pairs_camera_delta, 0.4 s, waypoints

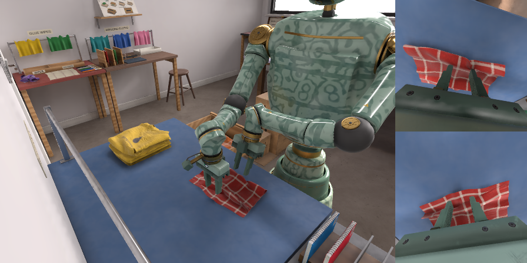R 53 187 801, 8 85 53, -64 -36 68, 39. L 163 139 878, -19 93 33, 65 37 -67, 38. Base. Camera 1376, -4 -87 -50

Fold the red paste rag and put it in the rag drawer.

R: position x=+2 y=+32 z=+17 rotation rx=-0.2 ry=-0.5 rz=-0.1 | L: position x=+1 y=+25 z=+20 | base forward=+0 left=+0 turn_left=+0.0
